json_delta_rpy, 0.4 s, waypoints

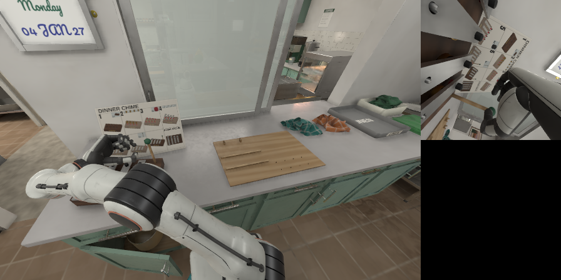R 578 373 1105, 26 -94 -21, 96 26 7, 27, tips 24 33 154, 23 100 156, 9 62 106, -14 57 94, -31 55 85. Base. Camera 25 141 1563, 75 -17 -64, -21 -98 0

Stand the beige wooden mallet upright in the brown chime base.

{"arm": {"position": {"x": -9.7, "y": 35.0, "z": 28.1}, "rotation": {"roll": -0.2, "pitch": -0.4, "yaw": 0.0}, "thumb": {"thumb_x": 0.0, "thumb_y": -0.6, "thumb_z": -0.1}, "index": {"index_x": 0.0, "index_y": -0.1, "index_z": -0.1}, "middle": {"middle_x": 0.1, "middle_y": 0.2, "middle_z": -0.6}, "ring": {"ring_x": -0.1, "ring_y": 0.0, "ring_z": -0.3}, "little": {"little_x": 0.3, "little_y": 0.0, "little_z": 0.0}}, "base": {"forward": 0.1, "left": 0.0, "turn_left": 0.0}}
